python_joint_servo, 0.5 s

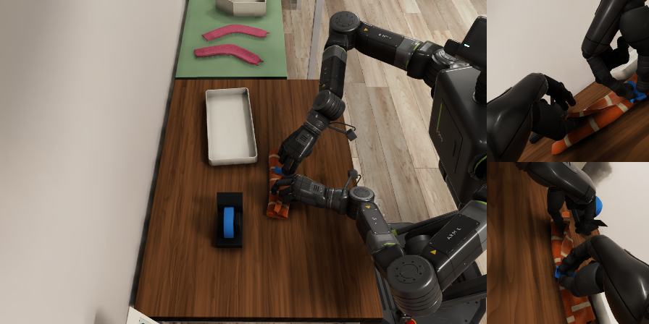R joints 103 43 -104 119 44 -45 43, 510 -60 25, 28 0 -96, 62 76 18, 3, tips 15 38 124, 24 56 126, 6 56 125, -10 41 66, -22 39 59. L joints 88 39 -108 121 -24 -67 106, 551 40 41, 70 -25 -67, -63 23 -74, 18, tips 15 -30 124, 24 -63 125, 6 -64 125, -10 -40 65, -21 -39 59. Torso joints 180. Base. Camera 683 863 1078, -2 -68 -74, -100 5 -1
right.servo_j([1.791, 0.750, -1.812, 2.082, 0.771, -0.790, 0.758])
right.gripper.move(0.003)
right.move_thumb(0.015, 0.038, 0.124)
right.move_index(0.024, 0.056, 0.126)
right.move_middle(0.006, 0.056, 0.125)
right.move_ring(-0.010, 0.041, 0.066)
right.move_little(-0.022, 0.039, 0.059)
left.servo_j([1.529, 0.674, -1.887, 2.107, -0.415, -1.165, 1.847])
left.gripper.move(0.018)
left.move_thumb(0.015, -0.030, 0.124)
left.move_index(0.024, -0.063, 0.125)
left.move_middle(0.006, -0.064, 0.125)
left.move_ring(-0.010, -0.040, 0.065)
left.move_little(-0.021, -0.039, 0.059)
torso.move(0.180)
base.move(0.000, 0.000, 0.000)

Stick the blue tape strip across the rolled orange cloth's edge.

right.move_little(-0.022, 0.040, 0.059)
left.servo_j([1.610, 0.739, -1.909, 2.236, -0.276, -1.168, 1.745])
left.gripper.move(0.016)
left.move_thumb(0.015, -0.031, 0.124)
left.move_middle(0.006, -0.063, 0.125)
left.move_ring(-0.010, -0.040, 0.066)
